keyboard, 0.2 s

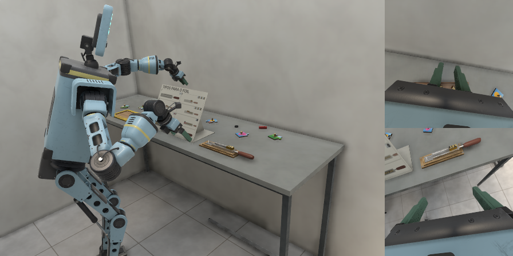R -86 529 1275, 47 80 38, 63 0 -77, 110. L -87 486 2180, 49 76 43, 67 -1 -74, 27. Base. Camera 701, -2 36 93, 100 6 0

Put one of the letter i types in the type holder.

L> a16 f41 w11 i1 q4 l1
